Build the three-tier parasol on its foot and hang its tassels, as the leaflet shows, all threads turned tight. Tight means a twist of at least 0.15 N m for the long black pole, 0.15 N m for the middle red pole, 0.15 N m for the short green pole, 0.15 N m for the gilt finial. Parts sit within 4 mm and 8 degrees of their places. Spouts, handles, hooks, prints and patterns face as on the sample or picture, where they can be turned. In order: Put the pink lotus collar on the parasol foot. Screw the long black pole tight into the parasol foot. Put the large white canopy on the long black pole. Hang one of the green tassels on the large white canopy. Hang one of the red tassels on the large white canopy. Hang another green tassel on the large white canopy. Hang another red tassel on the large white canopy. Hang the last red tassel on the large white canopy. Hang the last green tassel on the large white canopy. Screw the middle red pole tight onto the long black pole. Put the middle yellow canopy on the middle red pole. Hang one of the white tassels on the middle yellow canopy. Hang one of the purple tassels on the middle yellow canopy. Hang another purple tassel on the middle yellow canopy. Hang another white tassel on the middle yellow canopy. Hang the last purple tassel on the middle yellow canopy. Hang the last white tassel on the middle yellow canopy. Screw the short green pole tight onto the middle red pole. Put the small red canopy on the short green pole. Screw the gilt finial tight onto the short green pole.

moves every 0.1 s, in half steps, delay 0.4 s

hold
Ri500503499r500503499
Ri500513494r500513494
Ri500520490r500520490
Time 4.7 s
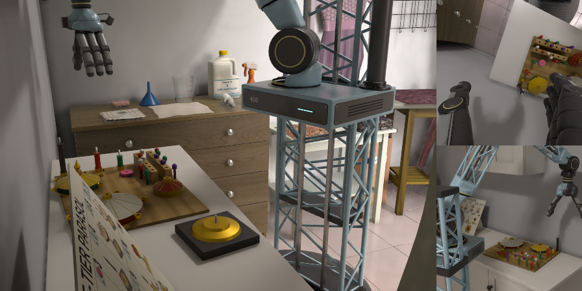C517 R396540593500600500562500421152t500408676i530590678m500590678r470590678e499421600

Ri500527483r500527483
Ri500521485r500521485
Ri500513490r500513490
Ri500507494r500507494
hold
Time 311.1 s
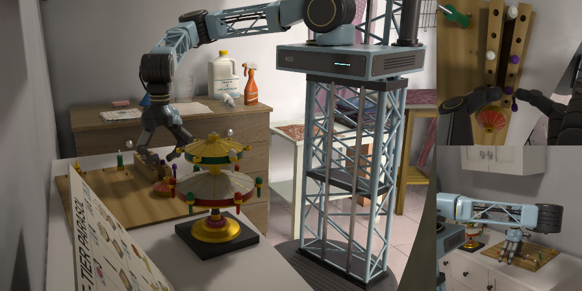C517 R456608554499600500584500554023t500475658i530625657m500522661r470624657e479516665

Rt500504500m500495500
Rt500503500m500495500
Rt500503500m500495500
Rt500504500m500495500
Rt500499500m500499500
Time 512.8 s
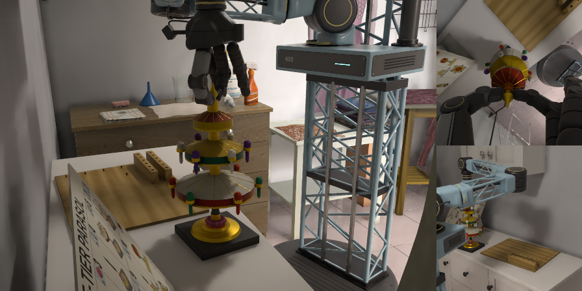C517 R495544463500600499545501589014t500479657i530612668m500515659r470614666e466490575

R499504497501586498500i500495502r500496502e502492496
R499504497501586498500i500494503r500499500
R499504497500588500500e502488501
R499504497500588500500i500496502r500498501e501490503
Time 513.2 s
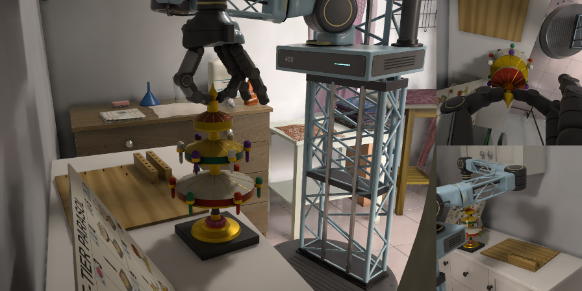C517 R496544463499600500588501548013t500479657i530604672m500516659r470605672e466487574

R499504497500586500500
R497504496500586500500e502486501
R497504496500586500500e502488501
R497504496500586500500e502488501
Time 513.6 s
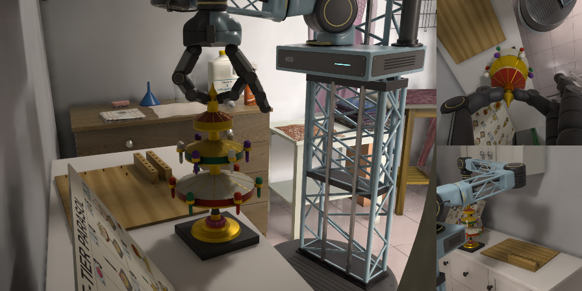C517 R496544463499600500599501489013t500479657i530597675m500516659r470602673e467484574

R496504498500586500500e503486499
R496504498500586500500
R495506497501586498500e503488499
R496504498501588498500
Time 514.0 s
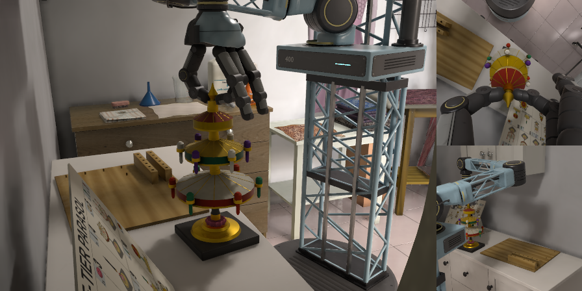C517 R496544463499600500576501434013t500479657i530595676m500516659r470599675e467482574

R496504500500588500500e503484504
R496506500500586500500
R496506500500586500500e502488505
R495504502501586498500
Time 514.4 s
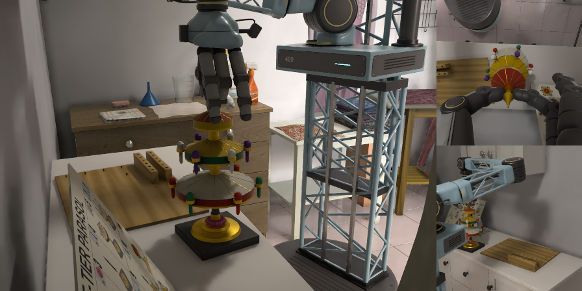C517 R496544462499600501525501403013t500479657i530595676m500516659r470599675e468478574

R495506502501586498500e504484502
R495506502500586500500e504484502
R495506502500588500500
R496506503500588500500e504480505
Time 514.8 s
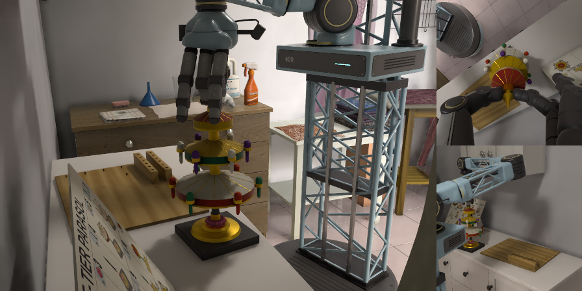C517 R495544462500600501466500406013t500479657i530595676m500516659r470599675e469474574

R496506503500586500500
R496506503498586499500e505478507
R498506504500586500500e506478506
R497506505501586498500
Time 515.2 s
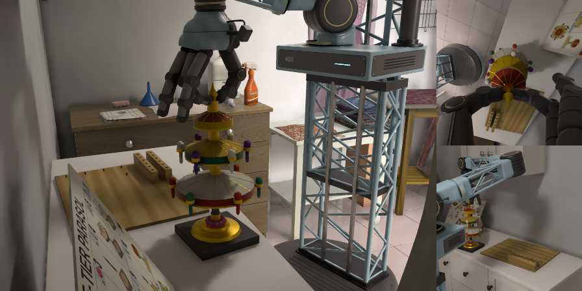C517 R495544462500600501418500442013t500479657i530595676m500516659r470599675e470469574

R498506504501586498500e507476504
R498506504500588500500
R498506504500582500500e508476502
R499506502500554500500
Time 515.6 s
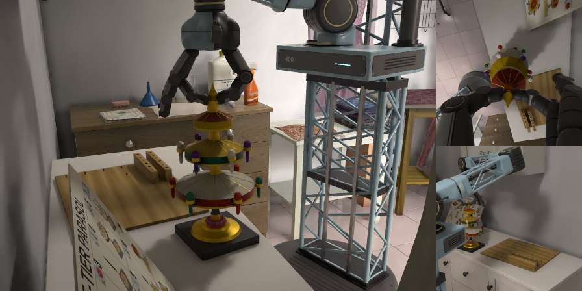C517 R495545462500600500400500499013t500479657i530595676m500516659r470599675e471464575

hold
R499506502
hold
hold
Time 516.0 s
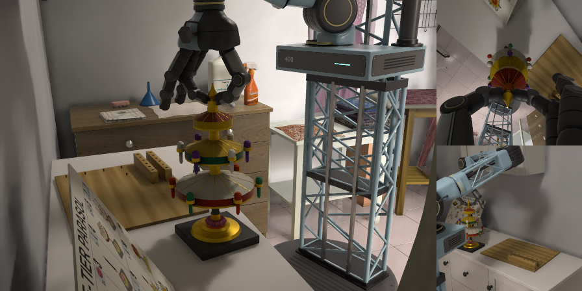C517 R495545463500600500417500555013t500479657i530595676m500516659r470599675e473458575

R499502502t500504498m500494498
R499498502500502500500t500501500m500499500
R499498502500498500500t500499500m500501500
R499498502500488500500
R499500502500464500500t500499500m500501500e492520502
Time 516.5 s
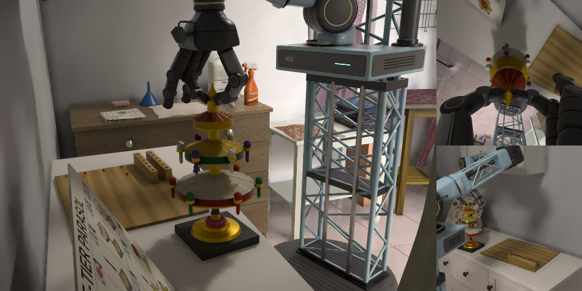C517 R495545463500600500422500563013t500479657i530595676m500515659r470599675e474457575

R500500500500438500500t500499499m500502500
R500500500500422500500t500495500i500502499m500505500r500502499e488532500
R501498498500416500500t500493500i500515492m500507500r500513492
R498500499500414500500t500495500i500519489m500506500r500516490e488534500
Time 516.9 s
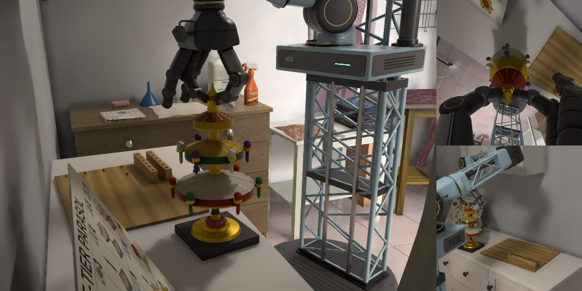C517 R495544463500600500419500559016t500477658i530595676m500516659r470599675e474457575

R499500497500414500500t500499500i500521486r500515490
R501502498500416500500t500501500i500515489r500513490e491530500
R501500498500416500500i500510492r500510492e492528498
R503500499500414500500i500506495r500507494
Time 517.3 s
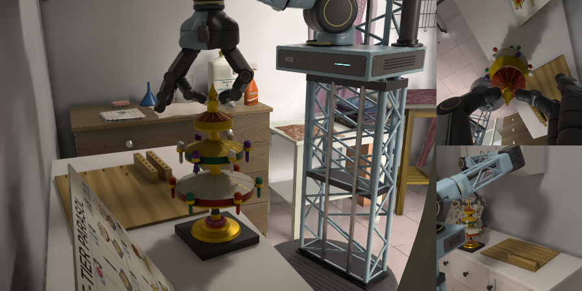C517 R495544463500600500400500508027t500472658i530604672m500522659r470606671e472463575

R500500500500414500500m500501501e494524499
R501500498500414500500
R501500498500416500500r500501499e494526499
R501498498500416500500e495524497
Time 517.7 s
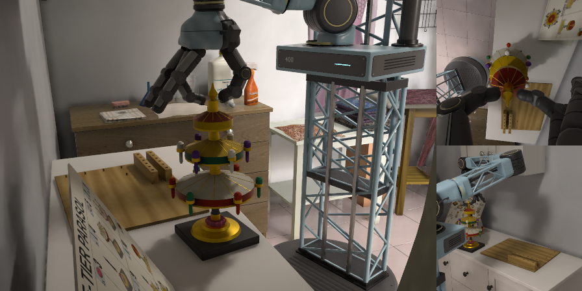C517 R495544463500600501413501450029t500472657i530622659m500524659r470622659e470469575

R502500501500416500500
R502500501499414502500e496520500
R502500501499414502500
R502502501500414500500e496524495
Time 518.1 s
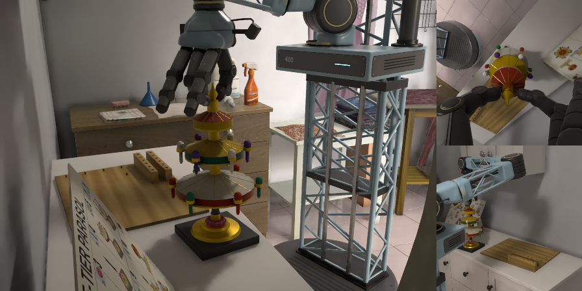C517 R495544462500600501457501410029t500472658i530624657m500525660r470624657e469473575

R500500500500416500500
R503500499500416500500e496520498
R502500501499416502500e497520496
R504502502500414500500
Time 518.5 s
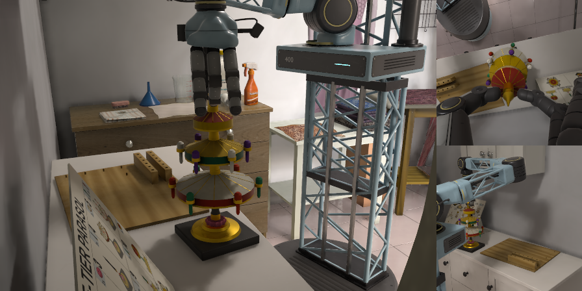C517 R495544462500600500517500401029t500472658i530624657m500525660r470625657e468477574

R501500503500414500500e497516501
R502498501499414502500e497516501
R502500501499416502500e497516501
R499500502502416501500e498512499
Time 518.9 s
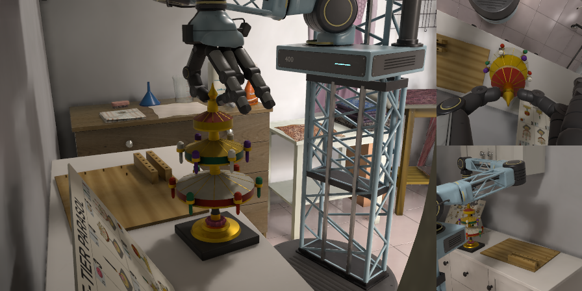C517 R495544462500600500569500428029t500472658i530624657m500525660r470625657e467481574

R499500502502416501500e498514499
R500500500499414502500e498516499
R502500501499414502500e498516499
R501500503500416500500
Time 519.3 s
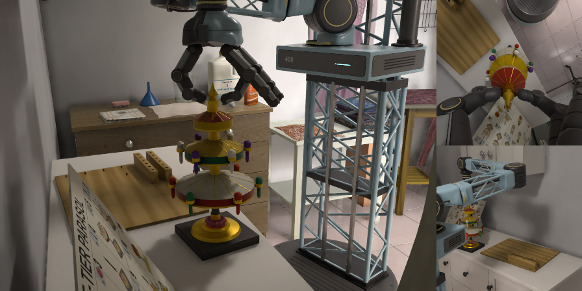C517 R496544463500600500598500480029t500472658i530624657m500525660r470625657e467485574

R499500502500416500500e499512497
R497500501500416500500e498518499
R499500502500414500500
R499500502499414502500e499508502
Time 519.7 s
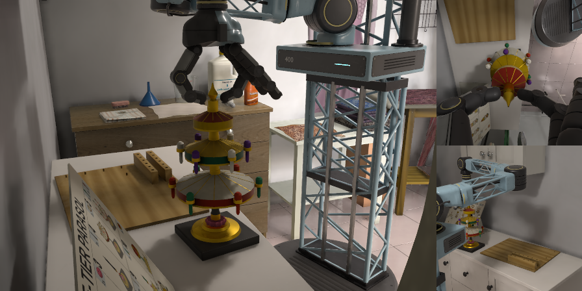C517 R496544463499600499592501540029t500472658i530624657m500525660r470625657e466488574

R499500502499414502500e499514497
R500500500500416500500
R498500499500422500500e500510496
R500500500500448500500
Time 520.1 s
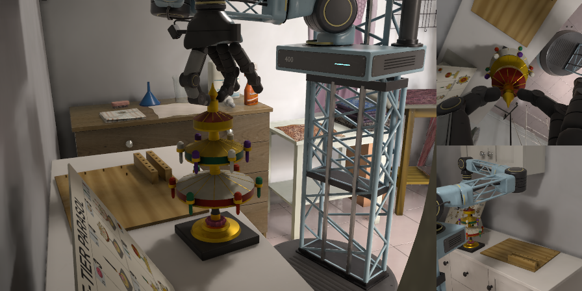C517 R495544463500600500553500585029t500472658i530624657m500525660r470625657e466490574

hold
hold
hold
Rt500504501m500496500
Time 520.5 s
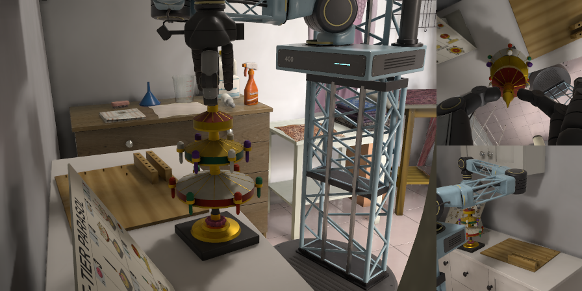C517 R495544463500600499499501600029t500472658i530624657m500525660r470625657e466492574

R500500500500502500500t500505501m500495500
R500500500500504500500t500505500m500495500
Rt500504500m500495500
R500500500500504500500t500503500m500495500
Rt500503500m500495500
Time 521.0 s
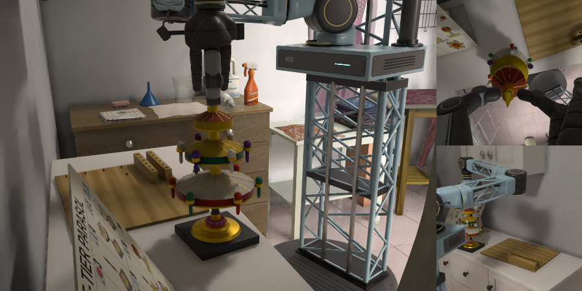C517 R495544463500600499495501600028t500473658i530624657m500524660r470625657e466493574

Rt500498500m500495500
R499500502500502500500t500501498i500499501m500496497r500498501
R500502500500504500500t500505497i500493506m500492495r500493506
R500504500500508500500t500508496m500489493r500493506
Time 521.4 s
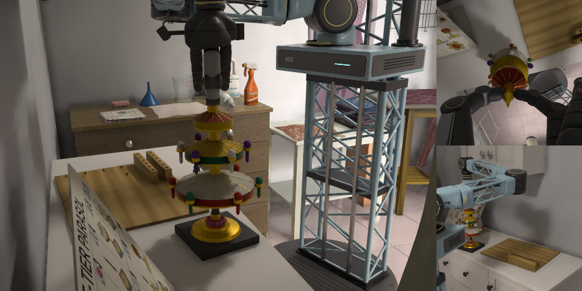C517 R495544463500600499498501600016t500478659i530624657m500517661r470625657e466492574

R500504500500530500500i500492506r500492506e500500500
R500504500500556500500t500508496i500492506m500488494r500492506e500500500
R503504499500574500500i500492506r500492506
R503504499500580500500i500492505r500492505e501494498
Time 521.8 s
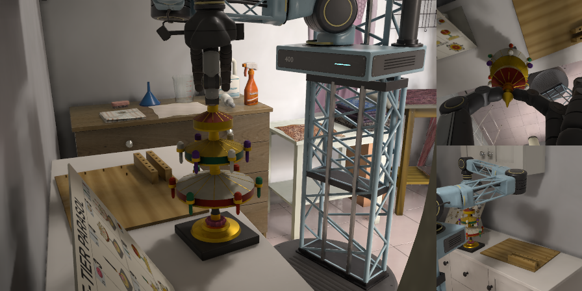C517 R495544463500600499500501600014t500478658i530621660m500515659r470621660e466492574

R501504498500564500500t500507497i500492505r500492505
R501504498500544500500i500492505r500492505
R500504500500532500500i500492505r500492505
R501504498500528500500i500493503r500492504e500502500
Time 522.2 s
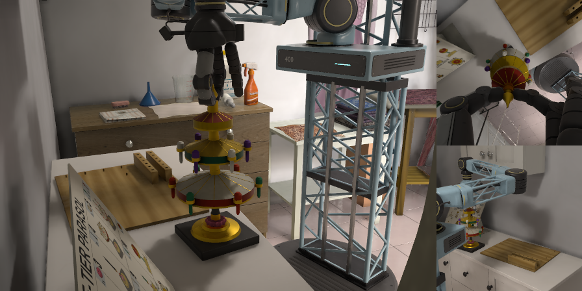C517 R495545463500600499538501592014t500479657i530611668m500516660r470611668e466491574

R501504498500528500500
R501504498500532500500i500497501
R501504498500552500500i500497502r500497501e500496500
R501504498501572498500
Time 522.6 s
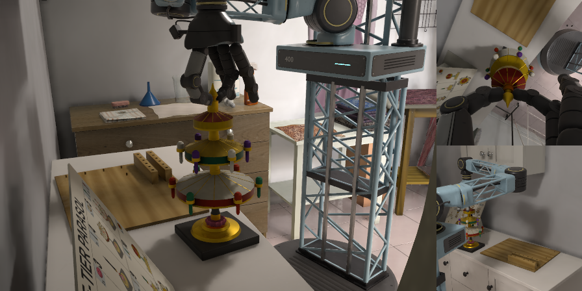C517 R495545463499600499563501578014t500479657i530603673m500516660r470602673e466490574

R499504497501584498500e501494498
R499504497500586500500
R499506497500586500500e502494496
R499506497500586500500
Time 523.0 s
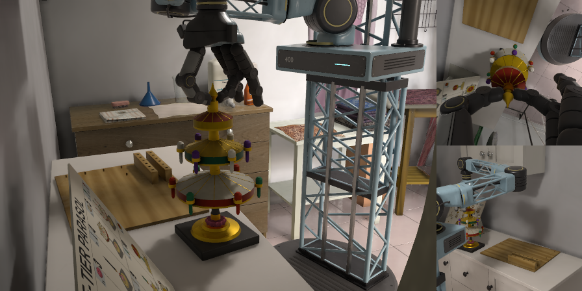C517 R496544463499600499580501559014t500479657i530597675m500516660r470596676e466489574

R499506497500588500500e502492496
R497504496500588500500
R497506496501586498500e502492496
R497506496501586498500
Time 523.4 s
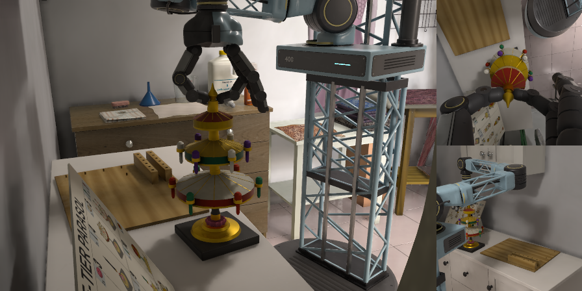C517 R496545463499600500600501505014t500479657i530595677m500516660r470595676e466486574

R496506498501586498500e502488501
R496506498500586500500e503486499
R496506498500586500500e502490501
R496506498500588500500e503488499
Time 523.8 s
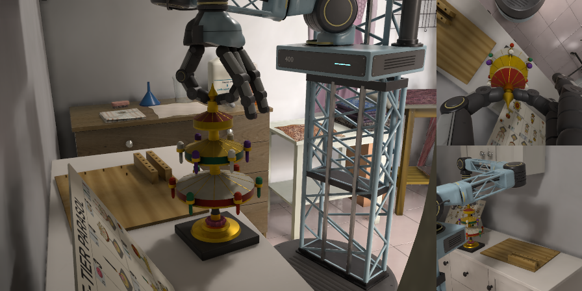C517 R496545463499600500585501447014t500479657i530595677m500516660r470595676e467483574

R496506500501588498500e502488501
R496506500501586498500e502488501
R496506500500586500500
R496506500500586500500e504484502
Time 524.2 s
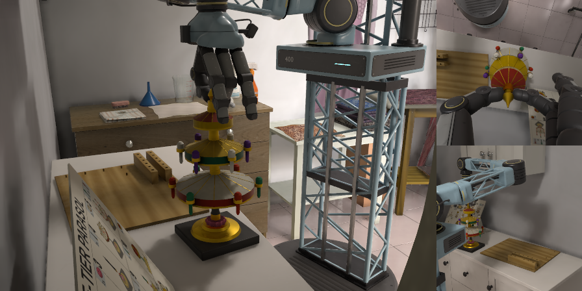C517 R496545462499600500533500405014t500479657i530595677m500516660r470595676e468479574

R496506500500588500500
R495506502501588498500e503486504
R495506502501586498500e503486504
R497506501501586498500e502488505
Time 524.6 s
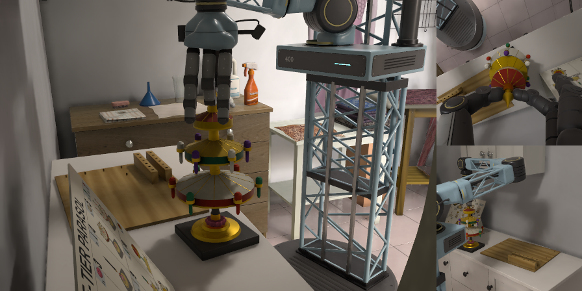C517 R495545462500600501480500402014t500479657i530595677m500516660r470595676e468476574

R497508501500588500500t500505498i500501499m500490496r500501499
R500508500500588500500t500506498i500503498r500504498e504478505
R499506502500588500500e504482505
R499508502500588500500t500507498m500489496
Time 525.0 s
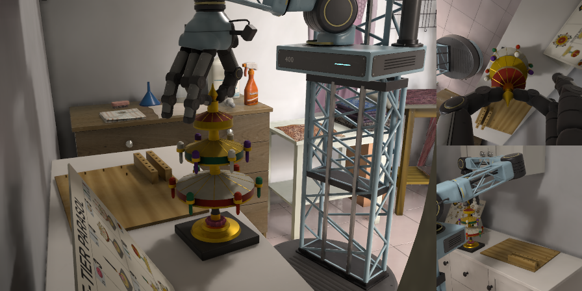C517 R495544462500600501428501430014t500478657i530595677m500516659r470595676e469472574

R499508502500588500500e508474502
R498508499500584500500t500506498m500491496e506480501
R498508499501564498500t500506498i500501499m500490495r500501500e504488500
R499508502501544498500e503492499
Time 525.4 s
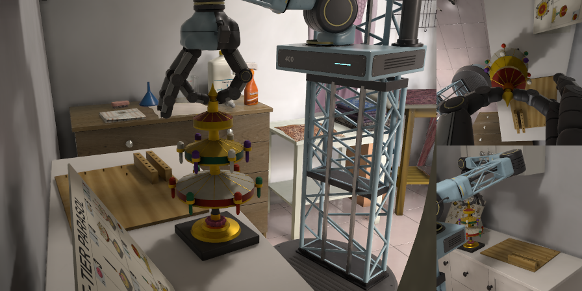C517 R495544463500600500401500484014t500478657i530597675m500516659r470597675e470468575

R500508500501532498500t500507498m500489496e502494501
R498508499500530500500t500507497i500499501m500488495r500498501e502492501
R500500500500494500500e500502500
Rt500508497i500497502r500497501
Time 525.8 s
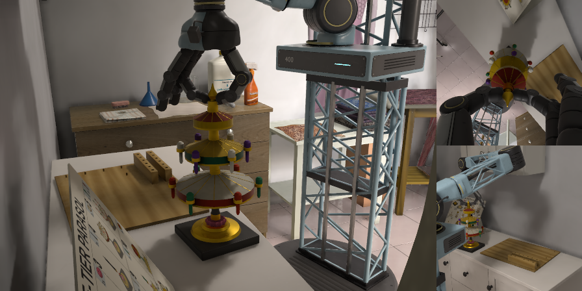C517 R495544463500600500407500537013t500478657i530598675m500515659r470599674e472463576

hold
Ri500497501r500498501
hold
Rt500510495i500500499m500485492
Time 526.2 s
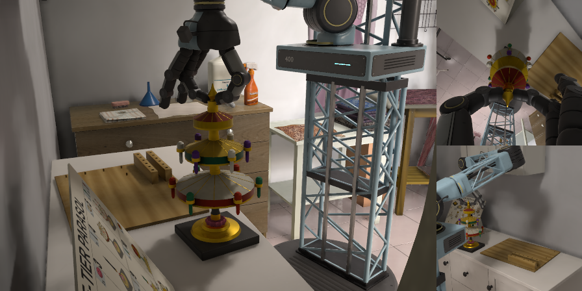C517 R495544463500600500413500550014t500478658i530598675m500515659r470598675e472461576

R498502499500502500500t500511495i500503499m500483491r500501499
Rt500511494i500504499m500482490r500503499
R498502499500504500500t500512494i500503499
Rm500481489r500502499
R498504499500504500500m500480489
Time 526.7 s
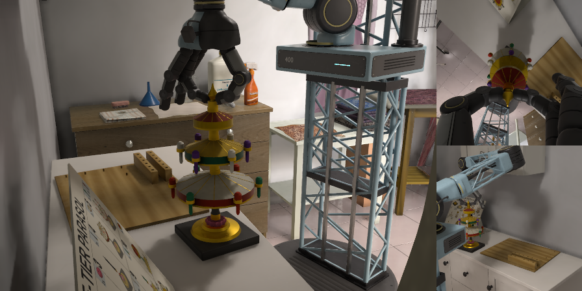C517 R495544463500600500411500545014t500479658i530595676m500515659r470595676e472462575

R498506499t500513493i500499500m500480488r500499500
R498506499500504500500
R498506499500504500500t500514493i500498501m500478488r500498501
R498506499500508500500
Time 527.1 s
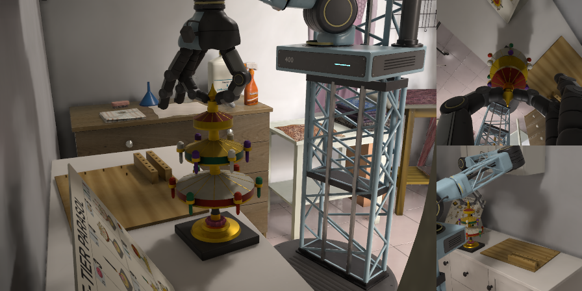C517 R495544463500600500412500547013t500479658i530598675m500515659r470598675e472461575

R498506499500510500500
R498506499500512500500i500498501m500478487r500498501
R497508501500512500500e496506503
R497508501500514500500
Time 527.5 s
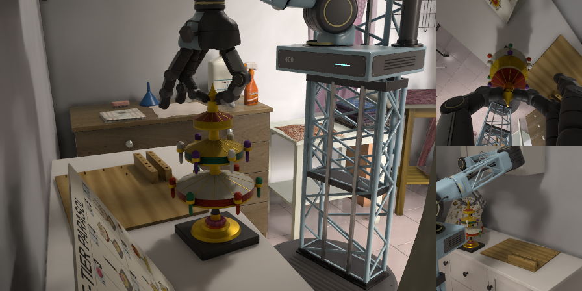C517 R495544463500600500413500550014t500479658i530597675m500516659r470597675e473461575

R497508501501514498500
hold
R498508499
hold
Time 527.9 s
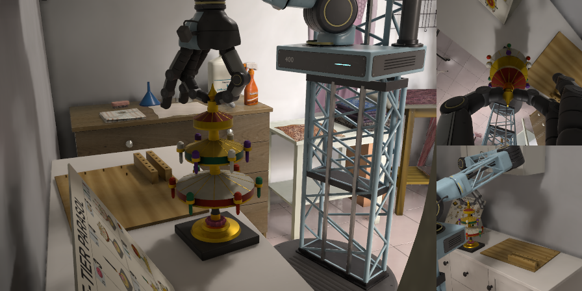C517 R495544463500600500416500555014t500479658i530595676m500516660r470595676e473460575

hold
R498504499500504500500
R498500499t500511495m500483491
Rt500504498m500494497
R498500499500500500500t500499500m500500499
R498500499500498500500m500501500
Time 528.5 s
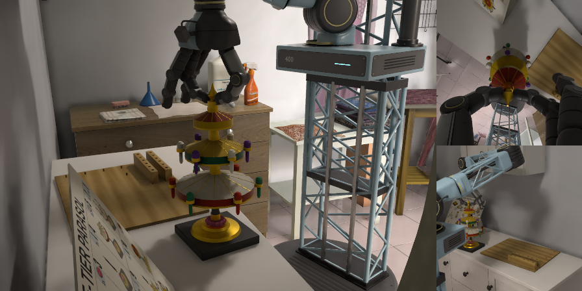C517 R495544463500600500419500558014t500479658i530595676m500516660r470595676e473460575

Rt500499500
R499500502500498500500t500499499m500502500
R499500502t500497499m500504500
Rt500493499i500510495m500508500r500510495
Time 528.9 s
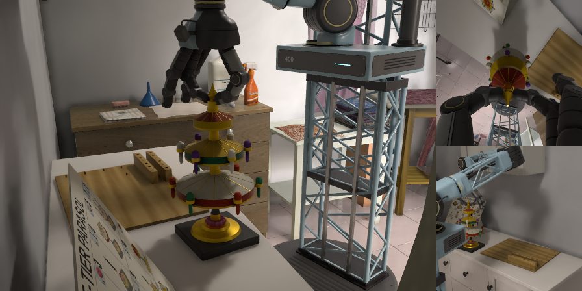C517 R495544463500600500419500558014t500478658i530595676m500516660r470595676e473460575

Rt500491500i500519490m500509500r500517491
Rt500494500i500520488r500517490
Rt500499501i500514490r500516489
Rr500513490
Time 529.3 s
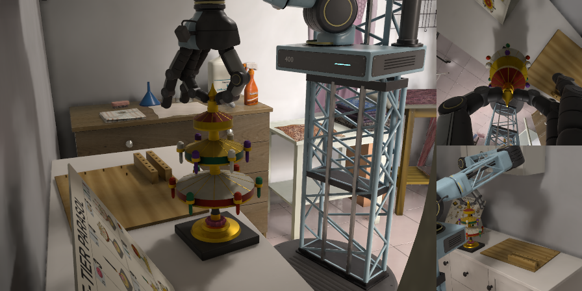C517 R495544463500600500418500557019t500476658i530595676m500518659r470595676e473459575

Ri500506495r500510492
Rt500501500r500506495
hold
Ri500506495
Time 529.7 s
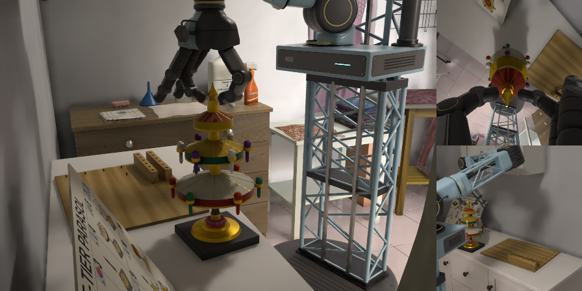C517 R495544463500600500418500557034t500469657i530614666m500526660r470614666e473460575

R500490500
R500474500i500504497e503492504
R500452500i500505496e506482506
R500436500i500505496e510472508
R507432504500486500500i500505495e510472508
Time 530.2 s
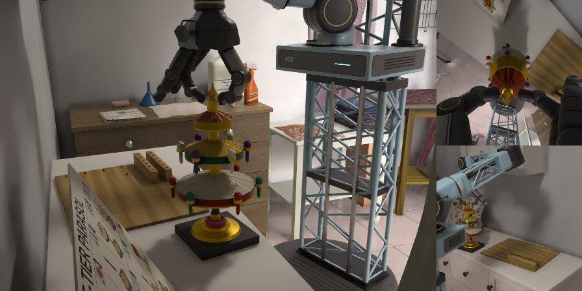C517 R495544463500600500418500557033t500470658i530616664m500527660r470624657e473460575

R523442512500464500500i500504496e503486511
R540462519500444500500i500504496e498498512
R548480524500434500500e496504511
R555492525501428498500e492512510
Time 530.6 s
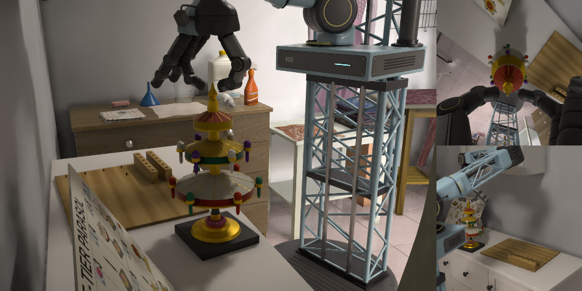C517 R495536463500600500418500557033t500470658i530621661m500527660r470624657e474456576

R556494526501426498500e491518509
R554494527501428498500e490522506
R554494527500434500500e493518505
R545496522500444500500e495516502
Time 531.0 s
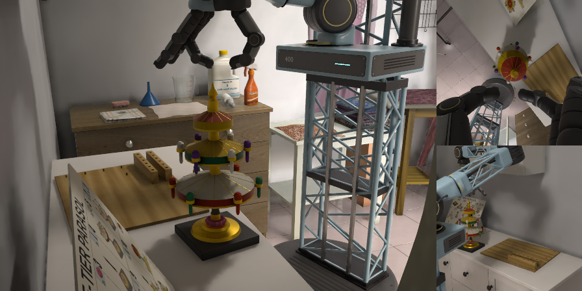C517 R501527466499600500404499526033t500470658i530621661m500527660r470624657e474454579

R532498517502454501500e494516499
R518498510501468498500e496514495
R507500504501484498500
R502500501
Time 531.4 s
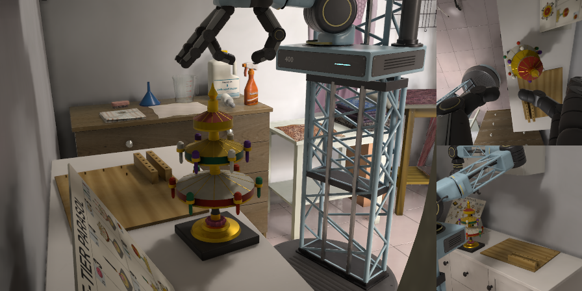C517 R513526472500600499403500476033t500470658i530621660m500527660r470624657e472458580

hold
hold
hold
hold
